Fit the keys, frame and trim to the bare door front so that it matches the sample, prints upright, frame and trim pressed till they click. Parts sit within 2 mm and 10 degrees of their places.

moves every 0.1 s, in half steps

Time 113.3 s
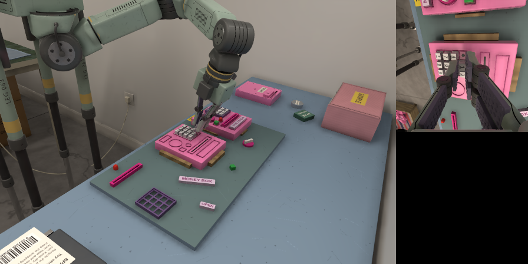C531 R505590417478596517576528441009e479524488

R500522509
R500514500
hold
hold
hold
R500506500502500499500
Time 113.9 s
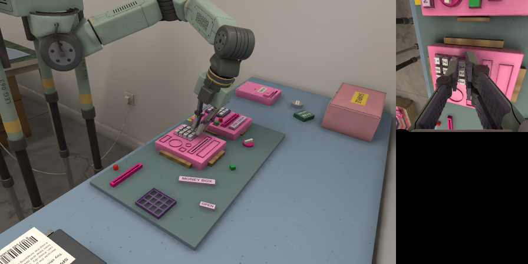C531 R505594419476596516579529446009e480525490

R500510500
R500510500
R500506500499500498500
hold
hold
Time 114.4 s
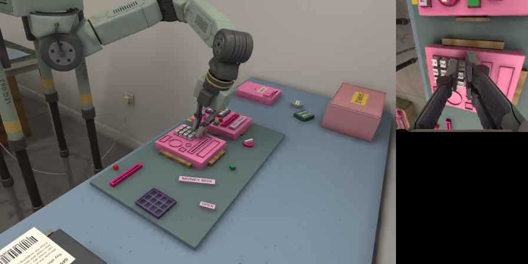C531 R505595419477596517580529447009e480526490

hold
R500500500500500500507
hold
hold
hold
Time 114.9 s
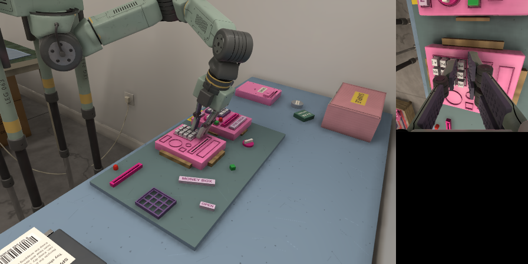C531 R505595419477596517580529447017e480526490

hold
hold
R500484500
R500470496500500500540
R492466477499500498540
R481476451497500495540e509506479
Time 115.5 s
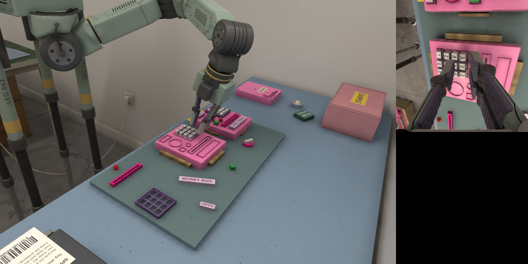C531 R504590416478596516580527446025e479523488

R469486419493502490540e520522465
R461496396492502489540e521516446
R455500379491502487536
R451502372490502485500
R451502372488502486500e518514414
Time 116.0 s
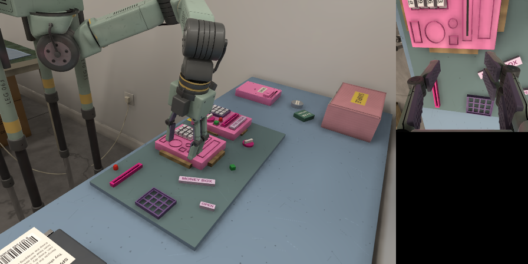C531 R493589387489599509581514443069e484525473

R453500376488500486500e516526415
R457500383489500488500e508516412
R459502391489502488500
R468512417491502491500
R479522443495500494500
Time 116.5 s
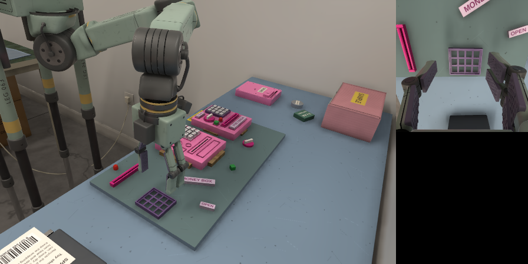C531 R483591360499600501581502442074e485528451

R492518472496500497500
R498506492
R500500500
hold
R500504500
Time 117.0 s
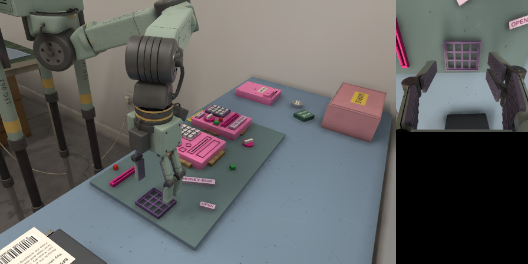C531 R482592358500600500581500442074e485529448

R500522500
R500542500
R500546500
R500538500
R500524500
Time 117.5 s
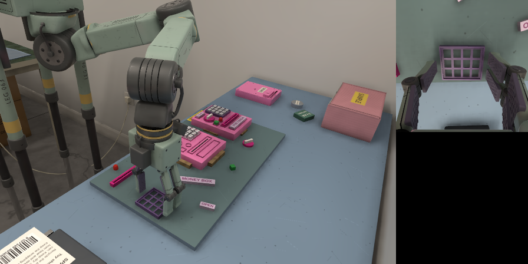C531 R482601358500600500581500442074e487533448

R500516500
hold
R500504500
R500502500499500498460
R500500500500500500460
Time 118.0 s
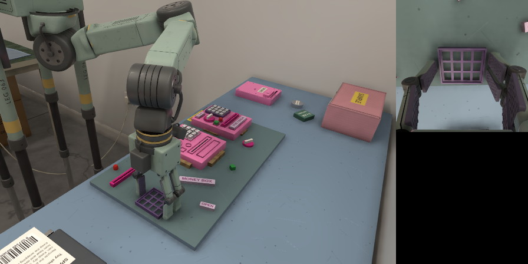C531 R482603358500600500581500442073e487534448

R500498500500500500460
R500500500500500500460
R500500500500500500460
R500500500500500500490
R500500500500500500490
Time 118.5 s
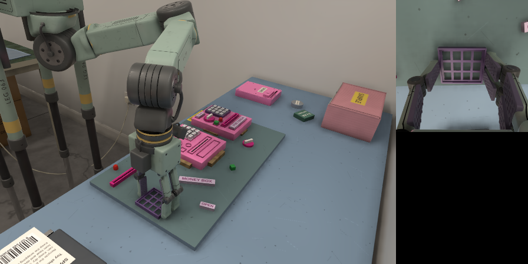C531 R482603358500600500581500442064e487533448

R500500500500500500490
hold
hold
R500490500
R502474504
R506454524
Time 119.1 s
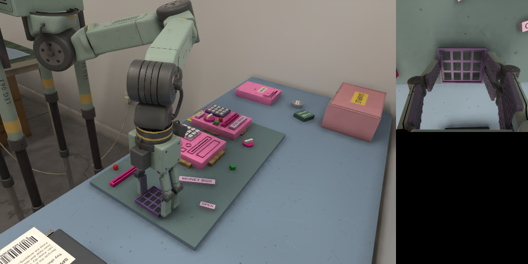C531 R482601358500600500581500442064e486532448

R513444550
R520452582500498500500
R525468604e496486604
R528484623
R532494630
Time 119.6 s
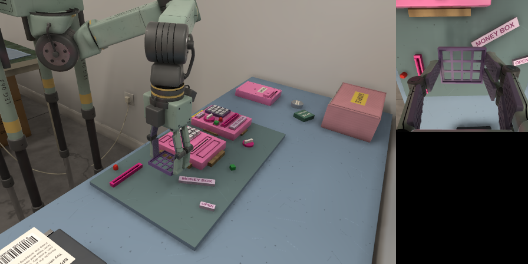C531 R487590380501600499582499442064e485527471

R533500632501498502500
R530502626
R528502618503498501500e464510607
R526502610e462514595
R519508585
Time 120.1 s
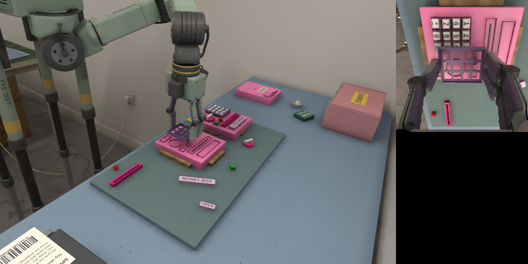C531 R494590409500600499583499444064e476529500

R515514558
R508516528
R503516510
R500510500
hold
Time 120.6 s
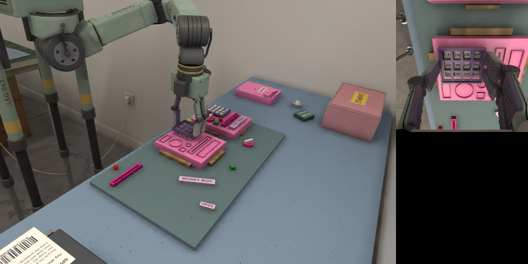C531 R497594420500600500583500444064e473531507

hold
hold
R500508500500498500500
R500514500
R500514500
R500510500
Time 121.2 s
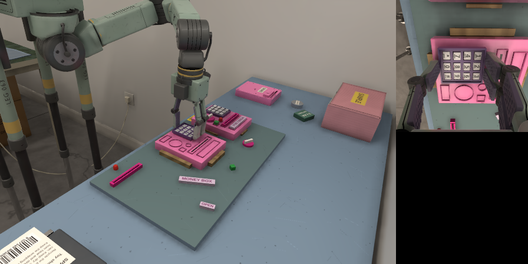C531 R497596420500600500583500444064e473531507

R500512500
R500514500
R500518500
R500524500
R500528500
